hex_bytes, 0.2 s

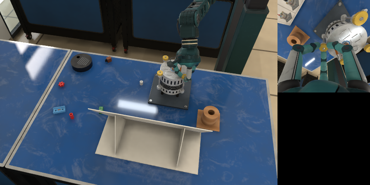R 188 805 739, 1 100 0, -6 0 100, 21, tips 0 -20 151, 16 9 151, -16 9 151. Base. Camera 981, -1 78 63, 100 1 0

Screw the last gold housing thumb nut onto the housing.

8017F17F580C806AB5F318007D681B8448298277AB831828800800800
